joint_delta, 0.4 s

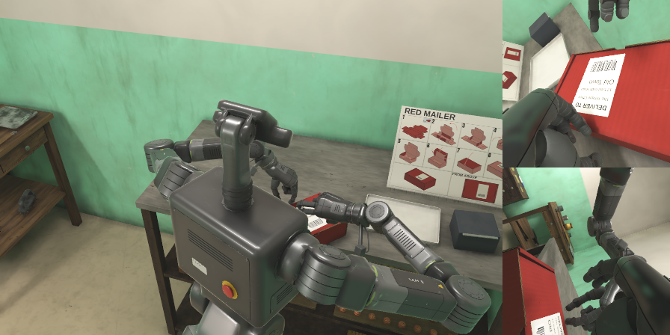R joints 62 46 -77 116 126 -35 -97, 341 28 984, 25 67 -70, -56 69 46, 88, tips 15 -5 124, 24 98 125, 6 99 125, -10 40 66, -21 40 59. L joints 47 61 -52 120 81 -62 -15, 387 183 927, 0 -1 -100, -45 89 0, 12, tips 15 -29 124, 15 -67 125, 7 -44 74, -10 -40 66, -22 -39 59. Torso joints 318. Base. Camera -533 -558 1944, 58 56 -60, 68 -73 -3

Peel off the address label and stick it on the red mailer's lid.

R493501529498497383373499t500500500i500500500m500500500l499500500 L499498498498498499500503t500500500i499495502m500500500r500500500l500500500 B500500500
